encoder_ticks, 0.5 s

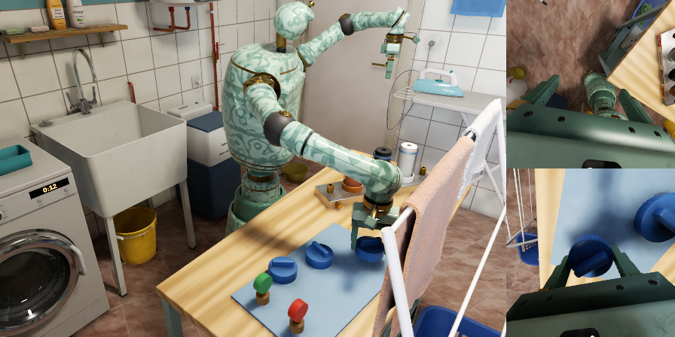R joints 102 65 -109 57 -107 92 -133, 508 -588 904, 1 0 -100, -99 -11 -1, 72. L joints 140 43 -111 93 160 -119 87, 484 246 1168, 0 0 -100, 0 -100 0, 110. Torso joints 296. Base. Camera 481 -1388 1539, -31 82 -47, 94 35 -1
3204,2788,811,2695,829,3089,533,72,3640,2539,785,3111,3867,689,3039,110,296,0,0,2048

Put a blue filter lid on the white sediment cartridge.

3293,2763,812,2914,759,3169,536,64,3640,2539,785,3111,3867,689,3039,110,296,0,0,2048
